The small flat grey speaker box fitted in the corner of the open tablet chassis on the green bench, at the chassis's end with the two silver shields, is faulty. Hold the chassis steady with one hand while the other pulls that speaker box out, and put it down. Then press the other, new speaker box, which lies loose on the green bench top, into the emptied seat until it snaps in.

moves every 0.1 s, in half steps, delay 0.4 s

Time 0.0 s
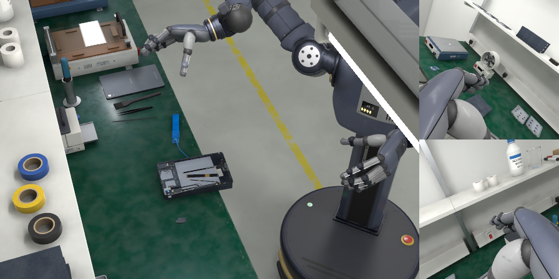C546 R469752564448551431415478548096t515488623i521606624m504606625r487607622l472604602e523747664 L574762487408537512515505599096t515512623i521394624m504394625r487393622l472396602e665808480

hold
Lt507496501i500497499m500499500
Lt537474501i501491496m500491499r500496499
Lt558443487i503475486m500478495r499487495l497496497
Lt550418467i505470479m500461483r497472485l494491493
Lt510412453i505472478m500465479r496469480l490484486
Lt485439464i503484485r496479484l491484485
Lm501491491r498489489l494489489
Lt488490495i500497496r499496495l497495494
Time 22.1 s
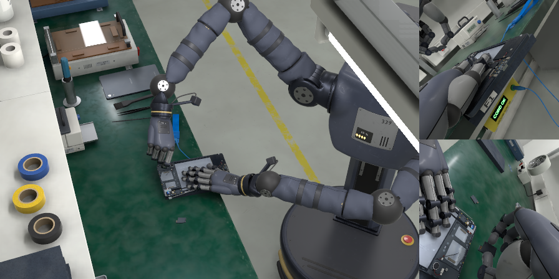C546 R463837552471593478523485404006t517532606i518561608m506545563r490543556l478542550e515760638 L500868552463592515584540462031t558397574i527356596m504346601r482355597l460377585e612830507

R505526404491512493500 Lt499500500i500505505
R500538423503512479500 Li500504504m500522519
R498542446512510472500 Li500502501r501502502
R497544466517508469500 Lr500502502
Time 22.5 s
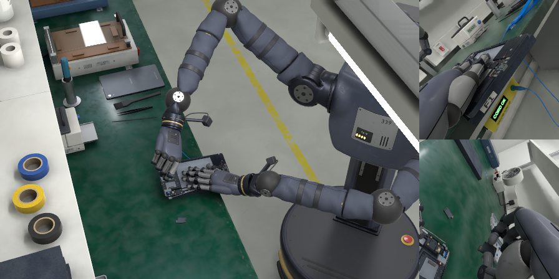C546 R465835534455581463522470407006t517532606i518561608m506545563r490543556l478542550e507771637 L500868552463592515584540462030t556396574i527356596m504347602r482355597l460377585e612830507

R496544476519506467500
R495542483521506466500 Li500501502
R494542487522506470500 Li500501501
R493538491520506473500 Lt499500500i500502502
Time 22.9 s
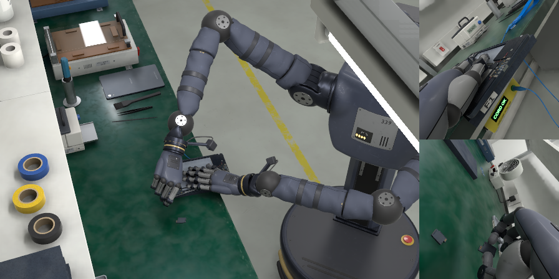C546 R466843519466589470509472405006t518532606i518561608m506545563r490543556l478542550e504767618 L500868552463592516583540462029t555396574i527357596m504347602r482355598l460377585e612830507

R493534495518504475500e503512441 Li500502503
R493530497515502481500e498518460 Lt499499500i500503504
R495524497510502486500e498514472
R497512496505502493500e498506484 Lt501500500
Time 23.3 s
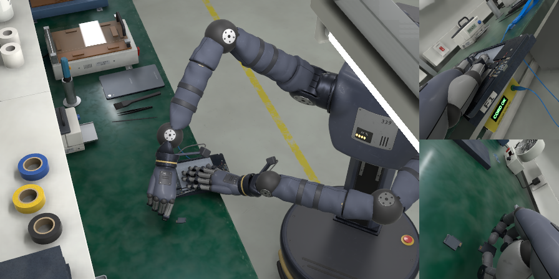C546 R466852517487598486499486401006t518532606i518561608m506545563r490543556l478542550e507763598 L500868552463592516583540462030t555396574i527356596m504346602r482355597l460377585e612830507

Re499502496 Lm500523519r501503503
Lt501501500
hold
R496504501
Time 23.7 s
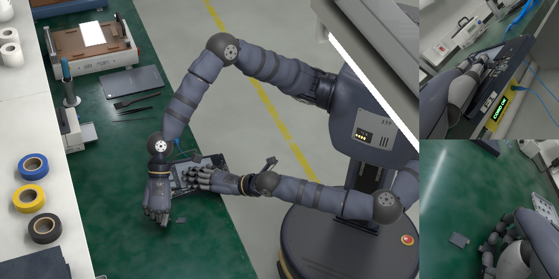C546 R466857516499600496496496400006t518532606i518561608m506545563r490543556l478542550e506766592 L500868552463592516583540462029t554395574i527356597m504347602r482355597l460377585e612830507

R496508501
R498512500e493508505
R498514498e491510507
R498512498e491510505 Lr500502502
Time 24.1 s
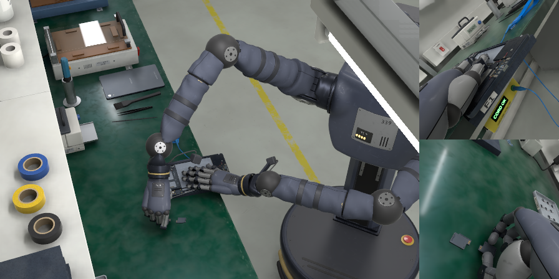C546 R466857516499600496496496400006t518532606i518561608m506545563r490543556l478542550e506766592 L500868552463592516583540462029t555396574i527357597m504347602r483356598l460377585e612830507

Re494506503
R498508500 Lm500522518
Lr500502503
hold
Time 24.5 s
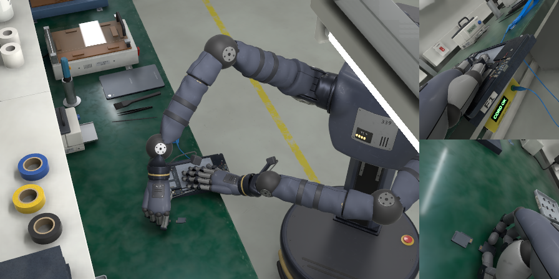C546 R466859516499600496496496400006t518532606i518561608m506545563r490543556l478542550e505768593 L500868552463592516583540462029t555396574i527357597m504347602r483356598l460377585e612830507

R498508500502500498500
Rt501503499i501496499 Lr501502502
R498506500t500501500i500499500 Lr501501501
R498504500t500499500i500501500e497504507
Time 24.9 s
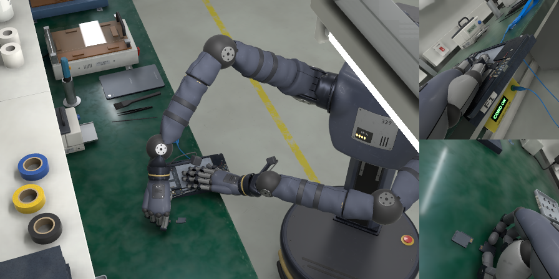C546 R466859516499600496496496400006t518532606i518561608m506545563r490543556l478542550e505768593 L500868552463592516583540462029t555396574i527357597m504347602r482355598l460377585e612830507

Rt500497500i500503500 Lm500521518
Rt500496501i500504500 Lr500502502
Rt500495502i499505500
R498502498t500496501
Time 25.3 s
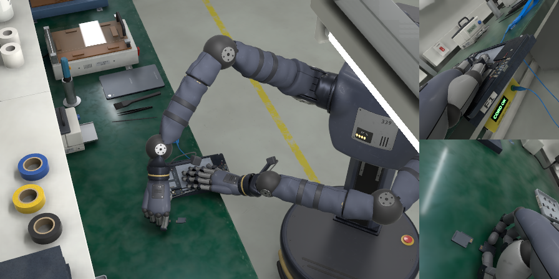C546 R466859516500600497496497400006t518532606i518561608m506545563r490543556l478542550e505768593 L500868552463592516583540462029t555396574i527357597m504347602r483355598l460377585e612830507

R500492500t500496500
R504482501e504488512
R516476501t500500499m500499504r500499502l500499501e505484521
R531478501t500501500m500499506r500500504l501498505e510480523
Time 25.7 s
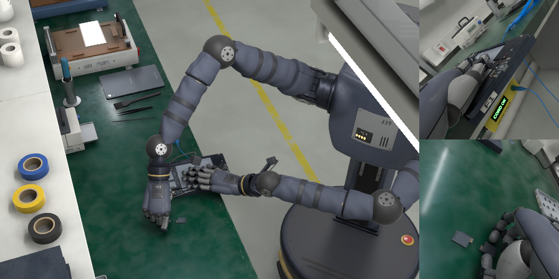C546 R466859516500600497496497400013t518528607i517566608m506545563r490543556l478542550e505768594 L500868552463592516583540462029t555396574i527357597m504347602r482355597l460377585e612830507

R539490504500498500500t500502500m500500506r500499504l500498504
R539506504m500500506r500497504l501498506
R527516502m500499505r500497504l500500503
R512518500m500499504r500498504l500500503
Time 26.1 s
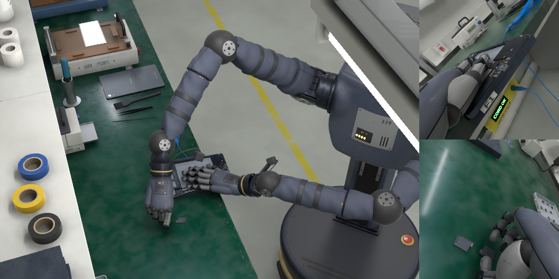C546 R470854517500600497496497400014t518526606i517567608m506544566r490542558l478541552e506765598 L500868552463592516583540462030t555396574i527356597m504347602r482355597l460377585e612830507

R502514500r500500502l500500502
Rr500500502
Rm500500501l501500501
Rr500500502l501500501
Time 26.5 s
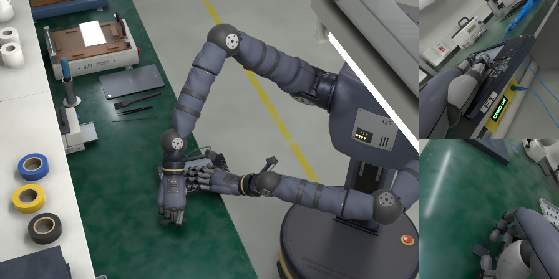C546 R477856518499600497497496400012t518528607i517567608m506543573r490540563l478540557e507763599 L500868552463592516583540462030t555396574i527356597m504347602r482355597l460377585e612830507

Rr500501501 Li500503504
R496504499
R496508501500504500500
R496514501500506500500
R496516501
R496516499
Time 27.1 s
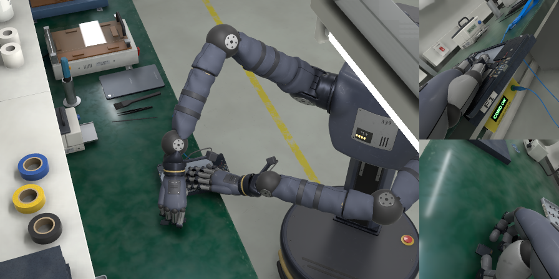C546 R477856518500600497497497400012t518528606i517567608m506543574r490540566l479539560e507764599 L500868552463592516583540462030t555396574i527356597m504347602r482355597l460377585e612830507

R498512498
Li500503503
Lr501501502
Rt500505500i500495500
